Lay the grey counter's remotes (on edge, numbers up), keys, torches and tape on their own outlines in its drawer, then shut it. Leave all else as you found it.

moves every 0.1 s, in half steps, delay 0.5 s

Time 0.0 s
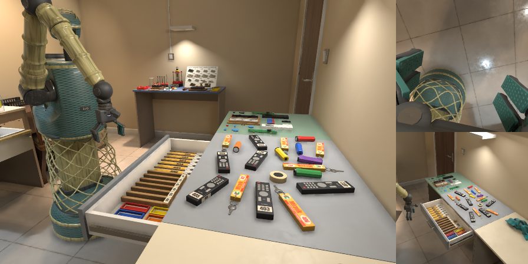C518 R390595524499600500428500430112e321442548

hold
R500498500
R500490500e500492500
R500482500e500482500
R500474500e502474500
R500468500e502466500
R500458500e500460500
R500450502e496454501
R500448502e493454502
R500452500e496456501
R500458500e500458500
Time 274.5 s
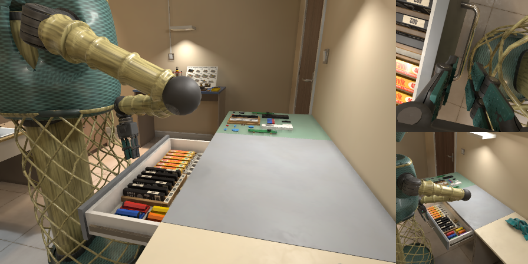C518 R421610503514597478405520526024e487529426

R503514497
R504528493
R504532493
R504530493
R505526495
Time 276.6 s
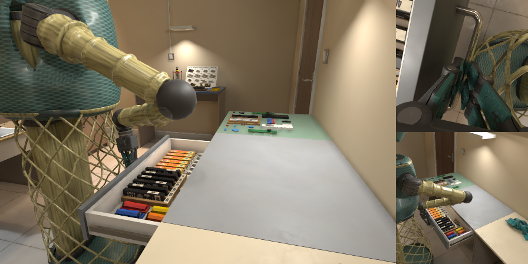C518 R422623497514597478405519525010e484530418

R586498475495502486500
R588498476495504486500
R588498476497502487500
R586498475497502487500
R586498475495502486500e500470484
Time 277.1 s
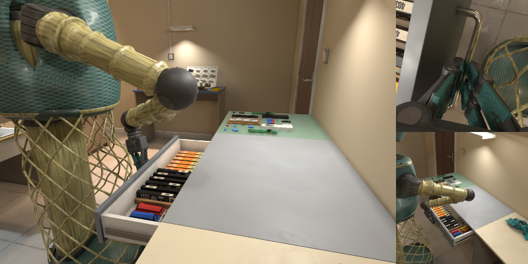C518 R437623492521595477407527525010e485521412

R581498478495504488500e500474484
R573498480496502491500
R564498482498502493500
R555498484499502496500
R553498486499502496500
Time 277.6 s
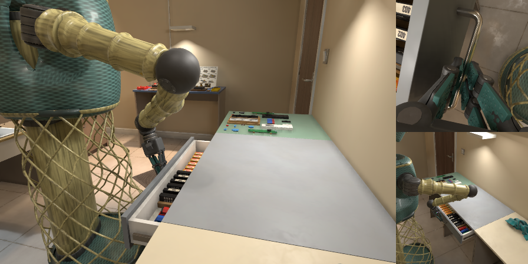C518 R460623486531591474410537524010e486509408

R548498487
R542498489
R533498491
R524498493
R517498496
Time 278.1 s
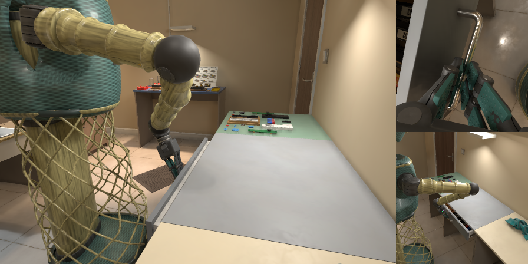C518 R479623481537588472413544523010e486501404

R513498497
R509498498
R506498499
R502498499
R500498500
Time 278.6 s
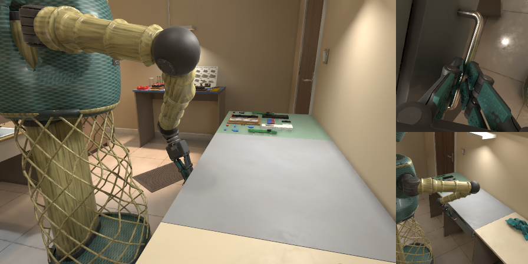C518 R488623479538588472414545523010e486498402

R500498500
R504498499500502500500
R509498498
R509498498
Re497502495
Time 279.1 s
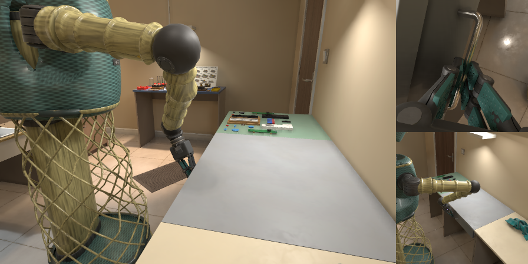C518 R492623478539588472414546523010e486497402

hold
hold
R500500500500500500500
hold
hold
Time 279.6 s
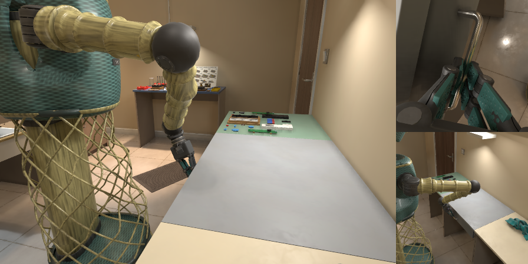C518 R492623477538588472414545523010e486497401

hold
hold
hold
hold
hold
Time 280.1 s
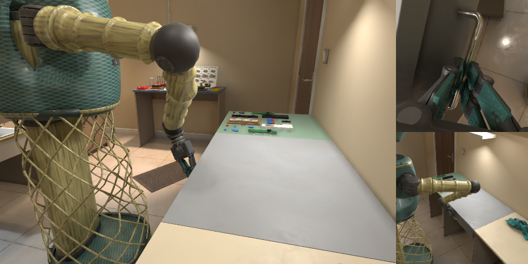C518 R492623477538588472413544523010e486497401

R500500500500500500518
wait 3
R500496502
R497484505500502498500
R494470509
R485460513
R475458517
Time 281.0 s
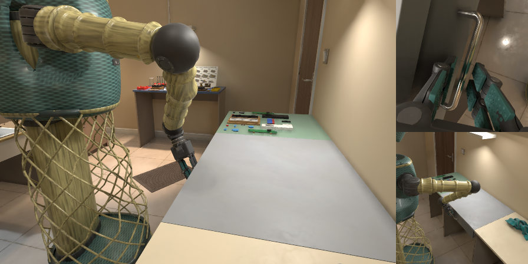C518 R493623477538588472413544523028e486497401

R471456518
R472460516
R483476510
hold
hold
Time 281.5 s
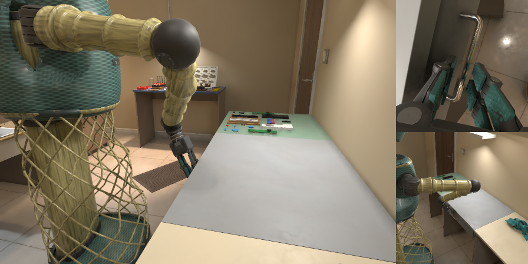C518 R491617479538588472414545524028e486494401

hold
R483486504501502504540
R465470510504502511540
R449458515506502518540e490484481
R442454517507504520540e490482481
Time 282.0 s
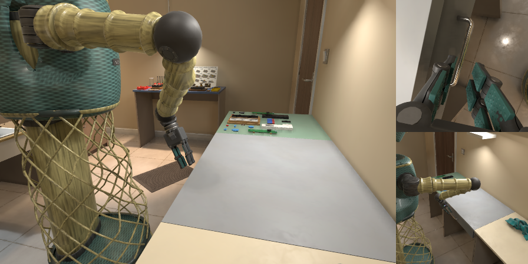C518 R486609482538588472414545524028e488490403

R449458515506504518540e493482486
R462470512505502514530
R480484507
hold
hold
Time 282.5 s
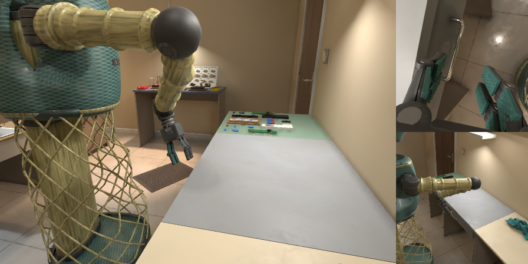C518 R479604484531591473411538526068e487488400

hold
hold
hold
hold
hold
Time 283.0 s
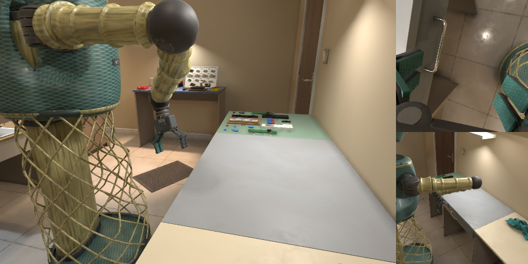C518 R470597486522595476408528529112e486485398

hold
hold
hold
hold
hold
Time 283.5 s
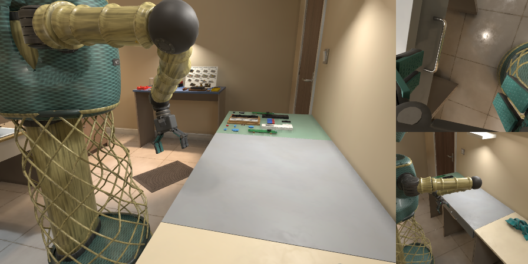C518 R471597486522595476408528529112e486485398

hold
hold
hold
hold
hold
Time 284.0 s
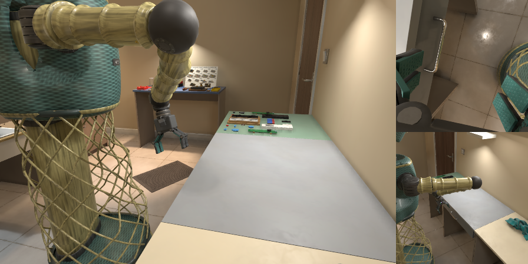C518 R471597486522595476408528529112e486485398

done
